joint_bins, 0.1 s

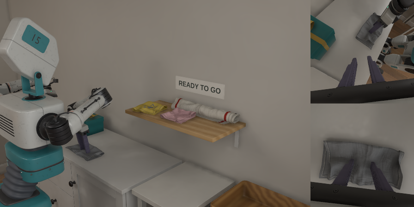R joints 103 -17 -114 80 -82 67 98, 395 141 56, 17 -1 -99, -6 -100 0, 52. L joints 88 90 -78 97 -57 92 -39, 379 397 207, 5 -53 -85, -77 -56 30, 32. Torso joints 305. Base. Camera -529 -1360 839, 68 68 -29, 71 -71 -1

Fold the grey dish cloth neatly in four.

129 128 128 129 128 128 129 97 128 128 128 128 128 128 128 64 128 128 128 128
